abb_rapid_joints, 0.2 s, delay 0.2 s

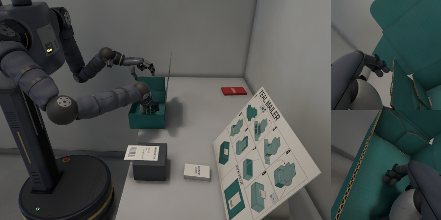R joints 53 30 -71 83 81 -54 -39, 529 -48 767, 1 0 -100, 18 98 1, 67, tips 14 7 124, 24 89 125, 6 89 125, -10 40 66, -21 39 59. L joints 3 12 -27 130 -25 -72 34, 505 137 902, 50 5 -86, -86 -8 -50, 65, tips 14 -7 124, 24 -87 125, 6 -87 125, -10 -40 66, -21 -39 60. Torso joints 671. Base. Camera 663 -1011 1380, -4 86 -51, 100 4 -1
T_ROB_R: MoveAbsJ [52.9,30.2,-71.0,83.1,81.0,-53.5,-39.2], vmax, fine, tool0;
T_ROB_R: g_MoveTo 67.2;
T_ROB_R: Set_thumb [13.5,7.3,124.3];
T_ROB_R: Set_index [24.1,89.5,125.4];
T_ROB_R: Set_middle [6.2,89.5,125.2];
T_ROB_R: Set_ring [-10.2,39.9,66.1];
T_ROB_R: Set_little [-21.2,39.4,59.2];
T_ROB_L: MoveAbsJ [3.4,12.0,-27.5,130.2,-25.4,-71.7,34.3], vmax, fine, tool0;
T_ROB_L: g_MoveTo 64.5;
T_ROB_L: Set_thumb [14.2,-7.2,124.1];
T_ROB_L: Set_index [23.6,-86.6,125.4];
T_ROB_L: Set_middle [6.2,-86.9,125.1];
T_ROB_L: Set_ring [-9.7,-40.1,66.3];
T_ROB_L: Set_little [-21.4,-38.6,59.7];
Set_torso [670.7];
Set_base [0.0,0.0,0.0];

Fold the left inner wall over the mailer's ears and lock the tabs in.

T_ROB_R: MoveAbsJ [52.2,29.7,-71.3,81.6,81.6,-53.5,-40.7], vmax, fine, tool0;
T_ROB_R: g_MoveTo 71.8;
T_ROB_R: Set_thumb [14.6,5.3,124.8];
T_ROB_R: Set_index [23.9,88.9,125.4];
T_ROB_R: Set_middle [6.2,94.7,126.2];
T_ROB_R: Set_ring [-10.3,40.1,65.6];
T_ROB_R: Set_little [-20.9,39.5,59.0];
T_ROB_L: MoveAbsJ [24.8,11.8,-34.5,117.1,-0.4,-98.4,37.2], vmax, fine, tool0;
T_ROB_L: g_MoveTo 63.4;
T_ROB_L: Set_thumb [15.0,-8.8,124.3];
T_ROB_L: Set_index [23.6,-86.8,125.4];
T_ROB_L: Set_middle [6.3,-87.7,125.9];
T_ROB_L: Set_ring [-9.8,-40.1,66.3];
T_ROB_L: Set_little [-21.2,-38.6,59.8];
Set_torso [669.8];
Set_base [-0.1,0.0,0.0];
